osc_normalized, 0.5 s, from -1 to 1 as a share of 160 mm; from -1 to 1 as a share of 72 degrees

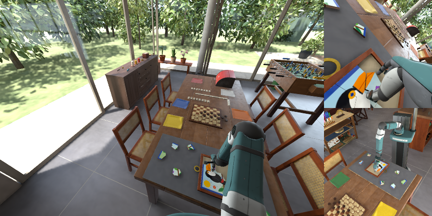R 526 -154 801, -17 -6 -98, 97 -18 -15, 37, tips 15 11 125, 15 82 126, 6 44 63. Base. Camera 26 183 1715, 79 9 -61, 11 -99 0

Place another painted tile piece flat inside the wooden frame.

[-0.069, -0.029, 0.018, 0.006, 0.041, 0.000, 0.17, 0.000, 0.000, 0.000, 0.000, 0.000, 0.000, 0.000, 0.000, 0.042, 0.000, 0.000, 0.000]
